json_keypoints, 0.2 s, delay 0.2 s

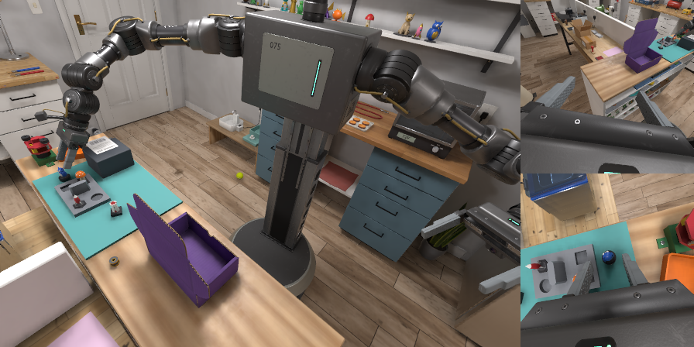R 585 -562 958, 52 -8 -85, -15 -99 0, 53. L 403 494 1155, 68 -60 -42, -71 -68 -17, 110. Base. Camera 816 311 1510, -68 -37 -63, -54 83 9
{"right": {"points": [522.0, -552.4, 1059.4, 590.5, -526.0, 957.8, 579.3, -598.1, 957.7]}, "left": {"points": [320.9, 565.9, 1204.5, 356.7, 449.2, 1143.4, 448.8, 538.2, 1166.0]}, "base": [0.0, 0.0, 0.000]}

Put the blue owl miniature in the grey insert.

{"right": {"points": [546.4, -556.3, 1037.2, 607.1, -531.7, 931.2, 597.1, -597.9, 931.2]}, "left": {"points": [321.5, 566.0, 1204.2, 357.3, 449.4, 1143.1, 449.4, 538.3, 1165.6]}}
